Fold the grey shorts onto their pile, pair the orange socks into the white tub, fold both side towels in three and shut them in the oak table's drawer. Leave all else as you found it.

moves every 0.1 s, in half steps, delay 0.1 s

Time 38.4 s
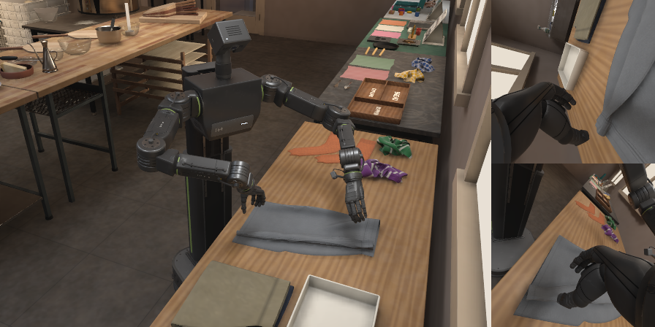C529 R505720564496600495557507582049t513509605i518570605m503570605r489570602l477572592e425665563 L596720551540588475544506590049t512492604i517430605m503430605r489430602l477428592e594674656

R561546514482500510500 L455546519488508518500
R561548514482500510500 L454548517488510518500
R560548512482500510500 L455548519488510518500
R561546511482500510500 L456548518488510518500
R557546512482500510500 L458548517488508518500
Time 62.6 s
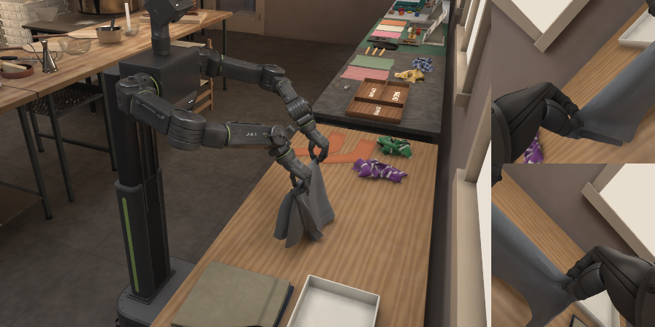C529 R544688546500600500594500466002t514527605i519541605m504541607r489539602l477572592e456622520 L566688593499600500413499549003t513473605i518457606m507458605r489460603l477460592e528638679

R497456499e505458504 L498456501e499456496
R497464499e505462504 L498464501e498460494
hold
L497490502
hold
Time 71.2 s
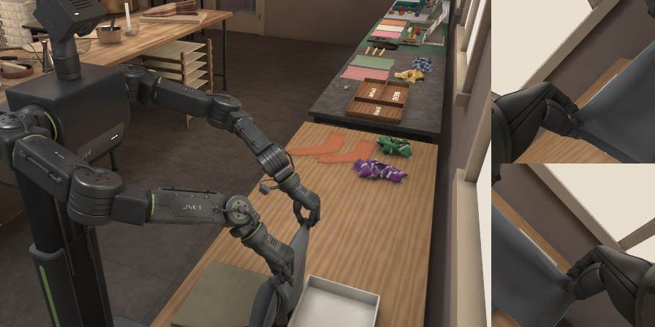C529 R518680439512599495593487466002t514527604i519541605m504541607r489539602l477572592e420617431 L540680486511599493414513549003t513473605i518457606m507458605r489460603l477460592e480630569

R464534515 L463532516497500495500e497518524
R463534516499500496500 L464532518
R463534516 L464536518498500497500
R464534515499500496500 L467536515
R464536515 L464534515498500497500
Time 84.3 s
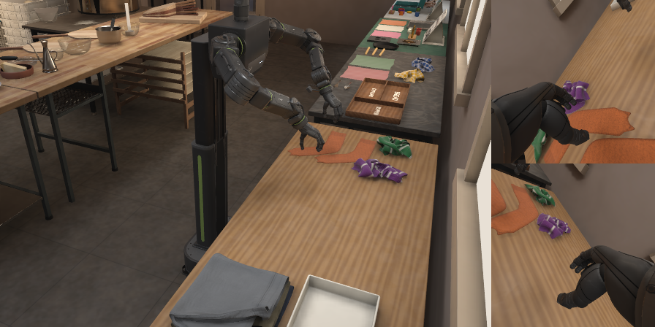C529 R570700644500600500600500499049t513509604i517570605m503570605r489570602l477572592e498620599 L605700719500600499436500577049t513492604i518430606m503430605r489430603l477428592e587632809

B506555499
B506552500
B506549500
B506546500
B505543499
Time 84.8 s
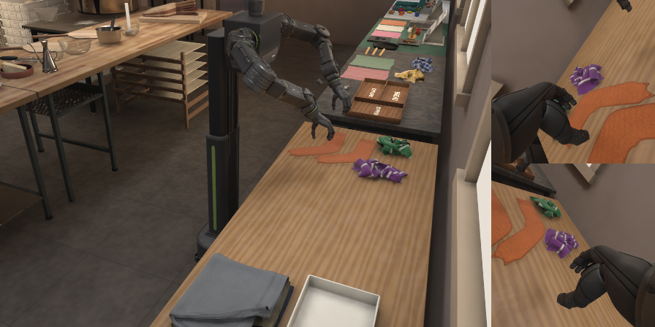C529 R585700668500600500600500499049t513509604i517570605m503570605r489570602l477572592e513620623 L620700743500600499436500577049t513492604i518430606m503430605r489430603l477428592e603632833

B504540500
B504536500
B504533500
B504529500
B503526500
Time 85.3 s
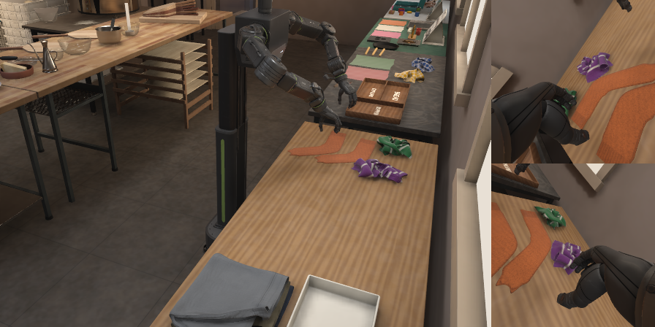C529 R596700686500600500600500499049t513509604i517570605m503570605r489570602l477572592e524620640 L631700760500600499436500577049t513492604i518430606m503430605r489430603l477428592e614632850

B502522500
B502518499
B502514500
B501511500
B501507500
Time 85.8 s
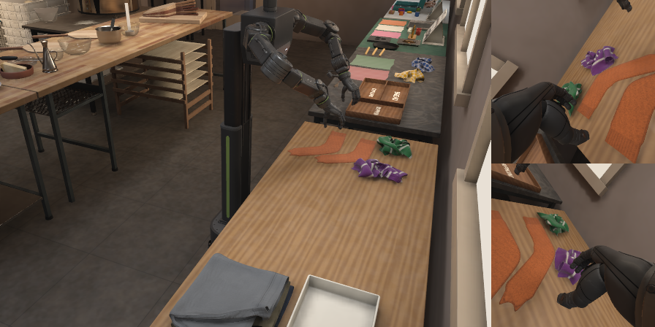C529 R602700695500600500600500499049t513509604i517570605m503570605r489570602l477572592e530620650 L637700770500600499436500577049t513492604i518430606m503430605r489430603l477428592e620632860

hold
hold
hold
hold
hold
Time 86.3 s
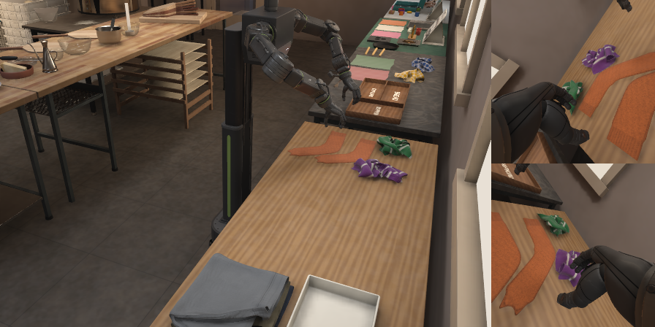C529 R603700696500600500600500499049t513509604i517570605m503570605r489570602l477572592e531620651 L638700771500600499436500577049t513492604i518430606m503430605r489430603l477428592e621632861

hold
hold
R498506501e503508501 L498506501e502508499
R497520499e503522501 L497520499e502522499
R497538499e503538501 L497538499e502540499
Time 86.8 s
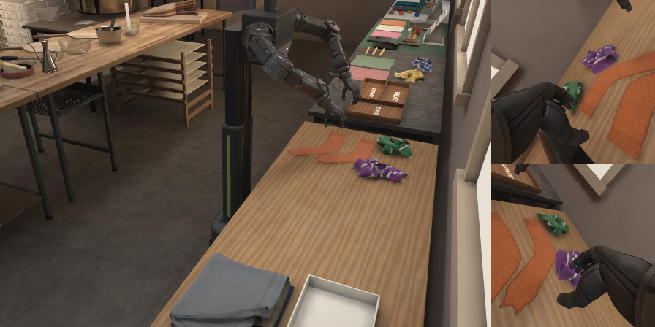C529 R603700696500600500600500499049t513509604i517570605m503570605r489570602l477572592e531620651 L638701771500600499436500577049t513492604i518430606m503430605r489430603l477428592e621633861

R498552501e503552501 L498552501e501552497
R498564501e504562502 L498564501e501560497
R498568501e504564502 L498566501e499562496
R498560501e503560501 L498560501e501558497
R498554501e501556502 L498554501e501556497
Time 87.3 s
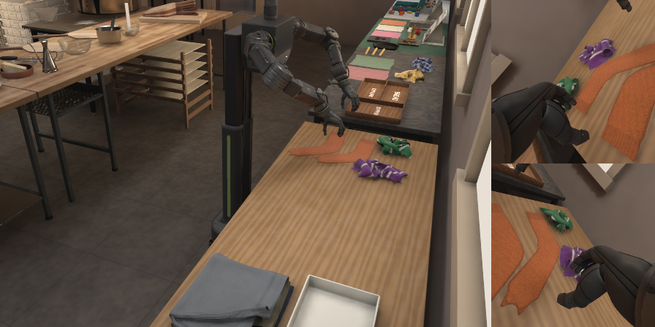C529 R603712696500600500600500499049t513509604i517570605m503570605r489570602l477572592e531631651 L638712771500600499436500577049t513492604i518430606m503430605r489430603l477428592e621643861

R497550502e500552500 L498550501e502552499
R497550502e500552500 L498550501e502552499
R498550501e503552501 L498550501e502554499
R498550501e502552499 L498550501e500554500
R498544501e500548500 L498544501e500550500
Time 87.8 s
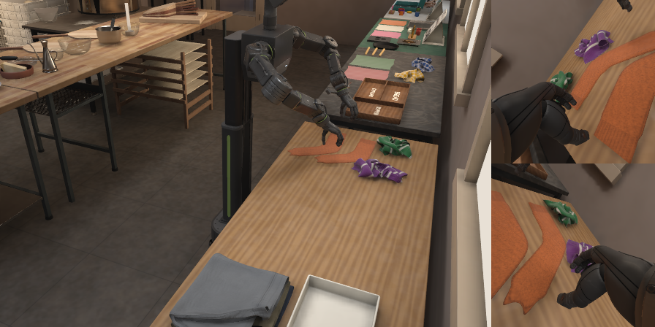C529 R603724696500600500600500499049t513509604i517570605m503570605r489570602l477572592e531643651 L638724771500600499436500577049t513492604i518430606m503430605r489430603l477428592e621655861

R498530501e499536498 L498530501e501538502
hold
R497504499
hold
hold
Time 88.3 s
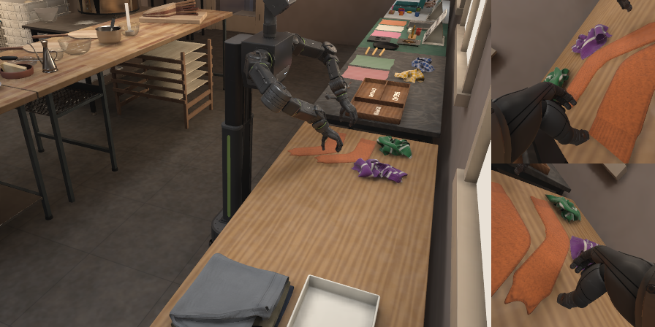C529 R603730696500600500600500499049t513509604i517570605m503570605r489570602l477572592e531650651 L638730771500600499436500577049t513492604i518430606m503430605r489430603l477428592e621662861

hold
R497502507500498500500t500502500i500498500m500498500r500498500 L511500488502516499500t500497500i500501500m500502500r500502500l500502500
R496504512500496500500t500504500m500499500l500498500 L522500475502530496500t500496500m500501500
R496504515500494500500t500510499i500495500m500497499 L532500466501542494500t500490500i500504500m500502500l500502500
R496504515500494500500t500501500i500499500m500499500 L534500465501544494500t500498500i500501500m500501500
R494506516500494500500 L536498463501546494500t500502500
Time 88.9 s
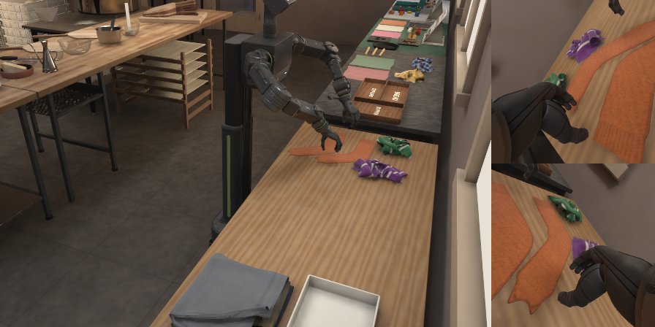C529 R602731698500600500600500501042t513513604i517567605m503568605r489569602l477570592e531650651 L641730768501600501448500585043t513487604i518432606m503431605r489432603l477430592e623661858

R492506517500494500500 L536498463503546493500
R492506517500494500500t500498500 L537498465503544493500
R494504516500492500500 L535500466503544493500e530470445
R495504518 L535500466501544494500e530470441
R495506518500494500500 L537500465501546494500e524484443
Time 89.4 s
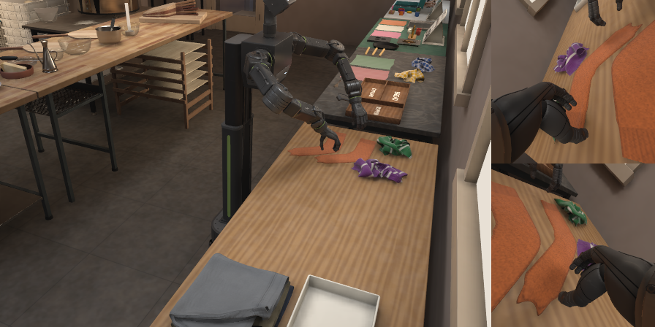C529 R601732701500600500600500506044t513511604i517567605m503568605r489568602l477570592e532652652 L650731760506600501480500598044t513489604i518432606m503432605r489432603l477430592e629656849

R497514517500494500500 L537510469501544494500e516506445
R497520517500494500500 L536522478499544496500e508528451
R499526516500494500500 L534532482499544496500
R500528517499494498500 L535536483498544497500
R500528517499494498500 L535536483498544497500
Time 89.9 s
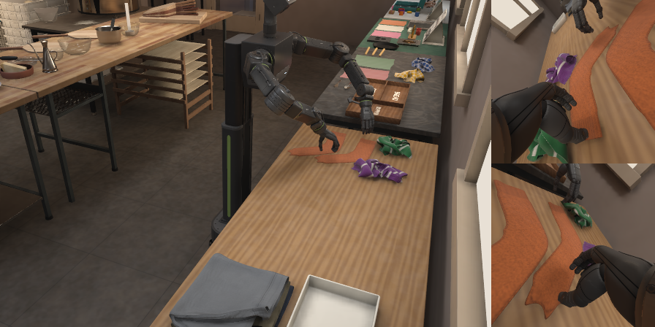C529 R601735705500600500599501510044t513511604i517567605m503568605r489568602l477570592e535654653 L658734753509600500513499599044t513489604i518432606m503432605r489432603l477430592e632658837

R499526516500494500500 L533534485499542498500
R498516511 L522524490499530498500
L508512494499516498500
L500502500
hold
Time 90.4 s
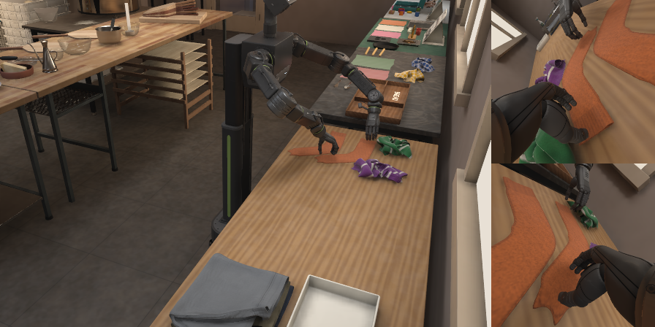C529 R601740707500600500599500514044t513511604i517567605m503568605r489568602l477570592e537657654 L665740750509600496539500592044t513489604i518432606m503432605r489432603l477430592e631667827

hold
R497510499 L494508499
R498518497 L489516495497500499500
R498526497502500499500 L484522494496500501500
R496524498 L485522496
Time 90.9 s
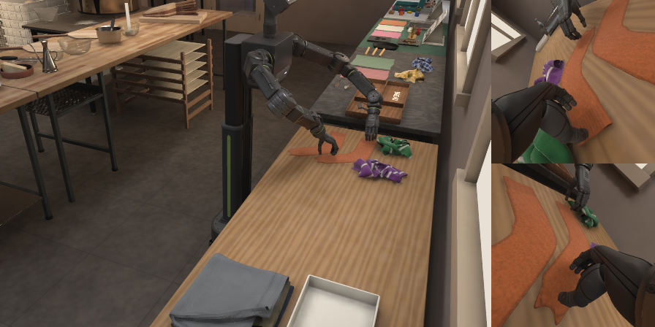C529 R601742707500600500599500514044t513511604i517567605m503568605r489568602l477570592e537658654 L664742750509599496539500592044t513489604i518432606m503432605r489432603l477430592e631668826

R496516498 L489516498
R496508501
hold
hold
hold
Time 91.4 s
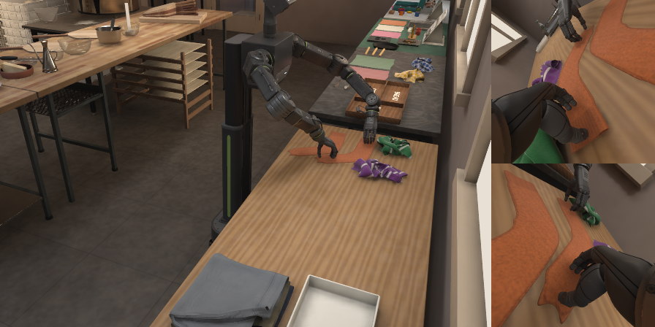C529 R601745707500600500599500514044t513511604i517567605m503568605r489568602l477570592e536661655 L662745749509599494539502592044t513489604i518432606m503432605r489432603l477430592e630670826

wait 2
R500504500499500498500 L496504501498500501500
R501508502 L496510501
R499510503 L497512499
R499508503 L497510499
R498506501 L497506499
R498506501 L498506501
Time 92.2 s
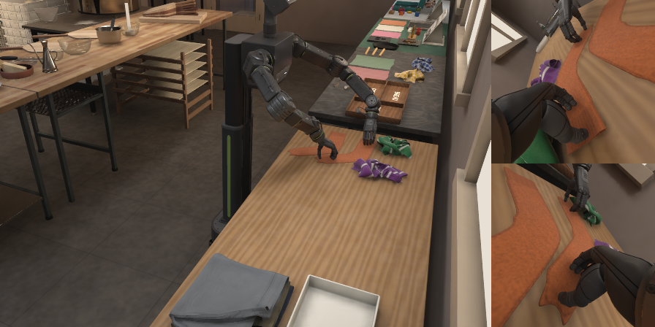C529 R601747707501600500599499514044t513511604i517567605m503568605r489568602l477570592e536662655 L662747749508599493539503592044t513489604i518432606m503432605r489432603l477430592e630671825

R498506501 L498506501
R498506501498500501500
hold
Lt500499500
Rt500499500i500501500
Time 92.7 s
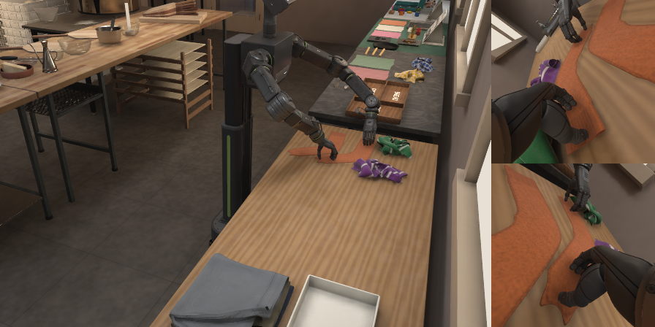C529 R601748707501600499599499514044t513511604i517567605m503568605r489568602l477570592e537662656 L662747749509599494539502592045t512490604i518432606m503432605r489432603l477430592e629672825

hold
Li500500499
Rt500502500i500498500m500497500r500497500l500499500 Lt500496500i500503499m500503500r500503500l500503500
Rt500505500i500495500m500495500r500495500l500497500 Lt500495500i500505500m500505500r500506500l500505500
Rr500495500l500497500 Lm500505500l500505500
Ri500495500m500495500r500495500l500497500 Lt500495500i500505500m500505500r500506499l500505500
Rt500504500i500495500m500495500r500495500l500497500 Li500505500m500505500r500506499l500505500
Rt500504500m500495500r500495500l500497500 Lt501495500i500505500m500505500r500506500l500505500
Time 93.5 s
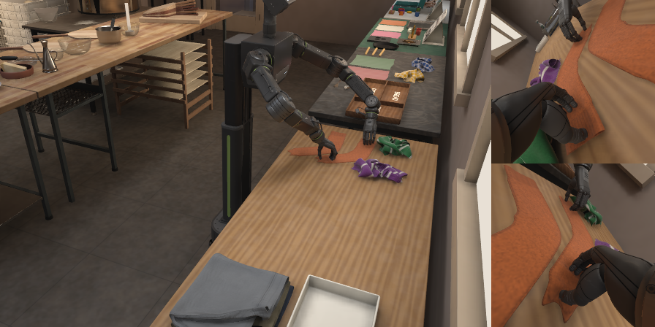C529 R601748707501600499599499514037t512515604i517563605m503564605r489563602l477567592e537662656 L662747749509599494539502592038t512488604i518437605m503438605r489438602l477436592e629672824

Rt500504500i500496500m500495500r500495500l500497500 Li500505500m500505500r500505500l500505500
Rt500504500i500496500m500495500r500495500l500497500 Lt501495500i500505500m500505500r500505500l500505500
Rt500504500i500496500m500495500r500495500l500496500 L498504501t501495500i500505500m500505500r500505500l500505500
Rt500504500i501496500m500495500r500495500 Lt501494500i500506500m500505500r500505500l500505500
Rt500505500i501496500m500495500r500495500l500496500 Li500506500m500505500r500505500l500505500
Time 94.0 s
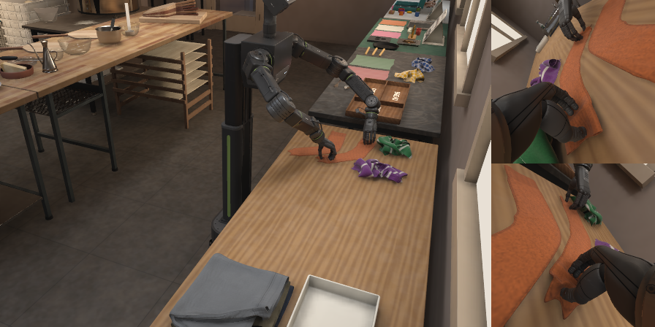C529 R601747707501600499599500514026t512519604i517557605m503558605r489555602l477562592e537662656 L662747749509599493539503592028t512485604i518442606m503446605r489447602l476444592e629672824

Rt500505500i500496500m500495500r500495500l500495500 L499504503t501494500i500507500m500505500r500505500l500505500
Rt500505500i500496500m500495500r500495500l500495500 Lt501494500i500507499m500505500r500505500l500505500
Rt500505500i500496500m500495500r500495500l500494500 Lt501494500i500508499m500505500r500505500l501505500
Rt500505500i500496500m500495500r500494500l500494500 Lt500494500i500508499m500505500r500505500l501506500
Rt500505500i500496500m500495500r500494500l500494500 Lt500494500i500507499m500505500r500506500l500506500
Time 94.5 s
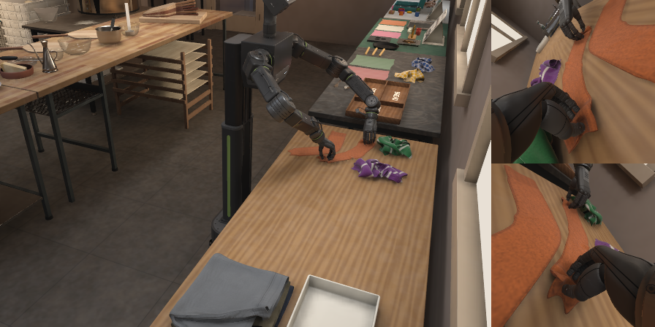C529 R601747707500600499599500514015t512525605i518551605m503552605r489548602l477555592e537662656 L662747748509599493539503592014t512478604i518449606m503453605r489454602l476452592e629672824

Rt500506500i500496500m500494500r500494500l500494500 Lt500494500i500508499m500506500r501506500l500505500
Rt500506500i500496500m500494500r500494500l500494500 Lt501494500i500502499m500506500l500505500
Rt500506499i500495500m500500499l500494500 Lt501494500
Rt500507499i500495500l501494499 Lt501493500
R497504499t500507499i500494499l501495499 Lt501492500
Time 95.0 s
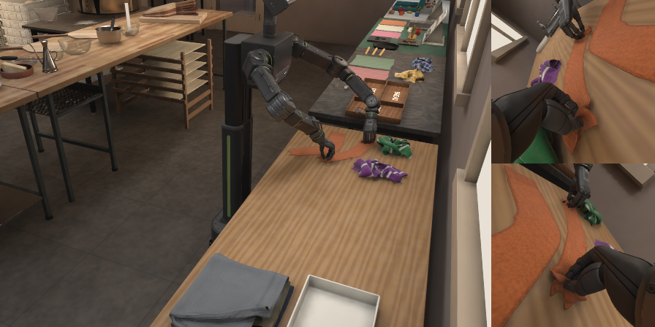C529 R601747707501600499599500514004t512531605i518546606m503548606r489539603l476545592e537662656 L662747748508599493539503592004t512472605i518452606m503459607r490462602l476460592e629672825

Rt500507500i500498499 Lt501490497i499506499m501505498
Ri500497499r500502499l500499500 Lt503477491i499513496m501508495
Rt502516494i499490496m500496499r500501499l500501500 Lt505467483i498518492m502512493
Rt504527486i498483493m500492497 Lt505465481i498518491
Rt505535480i497477489m500489496r500499500l500499500
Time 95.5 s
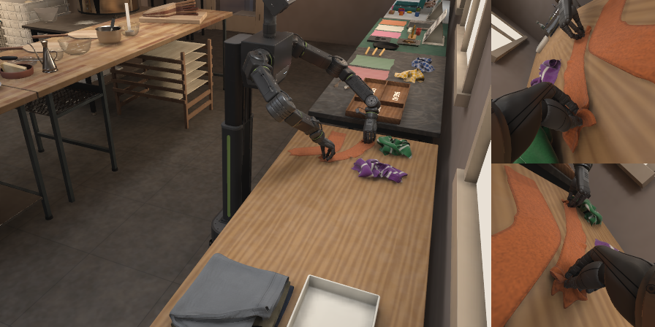C529 R601747707500600499599500514001t512534606i518546606m503549605r489540602l477540591e537662656 L662747749509599493539503592000t512468605i519456605m502459607r490462602l477461592e629672825

Lt505467482
hold
Rt506528483
hold
R497506499
hold
R499504498
hold
L501506502
R497504499500500500500
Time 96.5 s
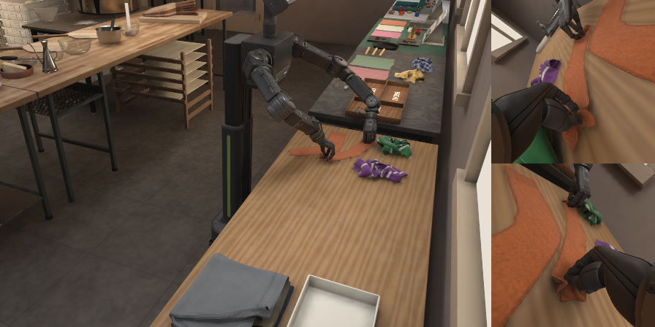C529 R601747707500600500599500514000t510540603i519542606m502548605r489539602l477540591e537662656 L662747749509599493539503592000t512468605i518456605m501459607r490462602l477461592e629672825

hold
L499504503
R500506500
hold
L499506503
R497504499
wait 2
R497492499 L499494503
R497480499 L498482504
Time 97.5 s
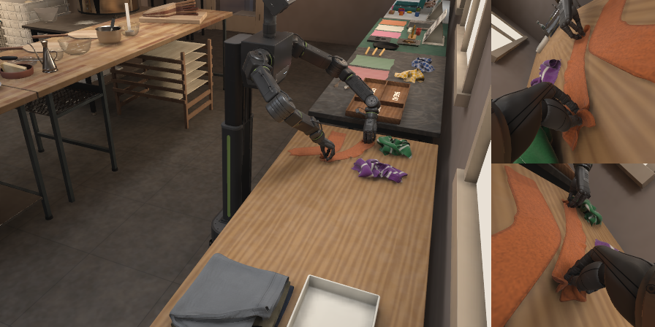C529 R601747707501600500599499514000t510540603i519542605m502548605r489539602l477540591e537662656 L662747749509599493539503592000t512468605i518456605m501459607r490462602l477461592e629672825

R500470500i497482491 L498470504
R498466501i498488494 L498464504
R497464502t507525485 L496462505500502500500
R497464502501500502500 L497464507
R498464501 L498464504
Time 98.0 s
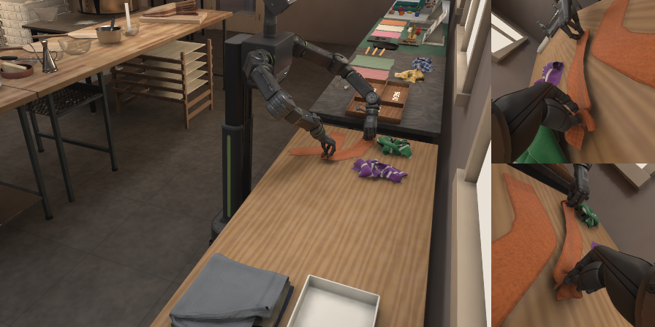C529 R601742707500600500599500514000t510544602i517535603m502549605r489539602l477540591e536659654 L662742749509599493539503592000t512468605i518456605m501459607r490462602l477461592e630669828

R500466500 L498468504
R498476501 L498476504
hold
hold
hold
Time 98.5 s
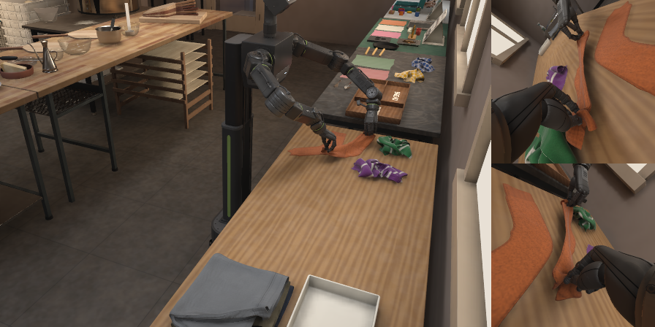C529 R601736707500600500599500514000t510544602i517535603m502549606r489539602l477540591e535655653 L662736750508599493540503592000t512468605i518456605m501459607r490462602l477461592e631666830

hold
hold
hold
R499500498
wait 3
B499500500
B491501500
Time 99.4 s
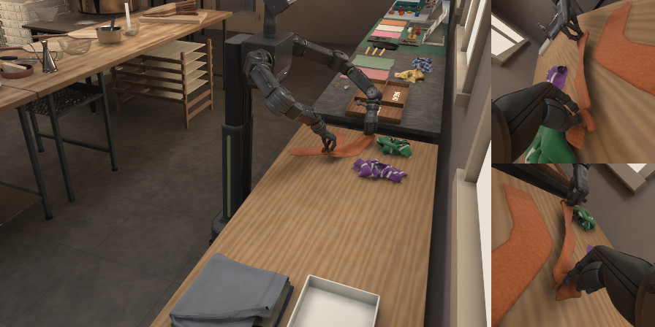C529 R601736707500600500599500514000t510544602i517535603m502549606r489539602l477540591e535655653 L662736750508599493540503592000t512468605i518456605m501459607r490462602l477461592e631666830

B476503500
B460506500
B450507501
L490492507 B449507501
B457506501
